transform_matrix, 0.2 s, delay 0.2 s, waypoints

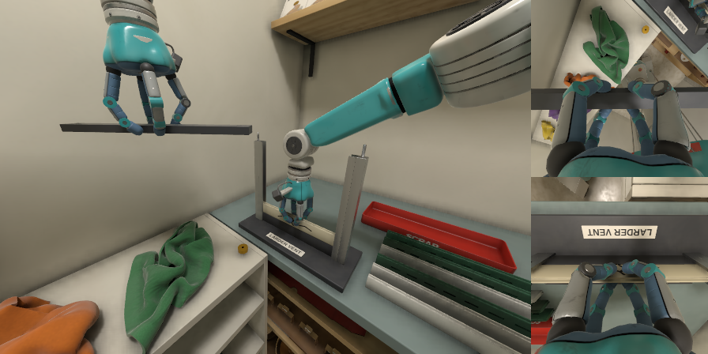R 568 -188 73, 1 1 -100, 99 -15 0, 12, tips 0 -14 122, 14 0 123, 0 11 122, -11 0 122. L 495 94 337, 0 -1 -100, 44 -90 1, 37, tips 0 25 122, 25 0 122, 0 -25 122, -24 0 123. Base. Head -12 21. Camera 168 -19 364, 91 -19 -36, -20 -98 0
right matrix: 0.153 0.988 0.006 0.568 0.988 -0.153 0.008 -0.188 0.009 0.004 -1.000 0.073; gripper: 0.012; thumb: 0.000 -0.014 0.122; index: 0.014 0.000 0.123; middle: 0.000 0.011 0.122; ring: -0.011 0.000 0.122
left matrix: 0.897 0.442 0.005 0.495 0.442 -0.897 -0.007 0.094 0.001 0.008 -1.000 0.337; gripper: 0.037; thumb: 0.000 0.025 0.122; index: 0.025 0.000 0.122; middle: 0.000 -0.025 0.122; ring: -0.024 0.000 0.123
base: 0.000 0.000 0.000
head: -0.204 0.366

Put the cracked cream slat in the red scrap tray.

right matrix: 0.152 0.988 0.015 0.568 0.988 -0.152 0.005 -0.188 0.008 0.014 -1.000 0.092; gripper: 0.000; thumb: 0.000 -0.001 0.115; index: -0.008 0.000 0.111; middle: 0.000 -0.007 0.111; ring: 0.008 0.000 0.110
left matrix: 0.896 0.443 0.006 0.494 0.443 -0.896 0.001 0.094 0.006 0.002 -1.000 0.338; gripper: 0.022; thumb: 0.000 0.004 0.112; index: -0.001 0.008 0.108; middle: -0.004 -0.001 0.111; ring: 0.006 0.008 0.105
base: 0.000 0.000 -0.001
head: -0.208 0.366
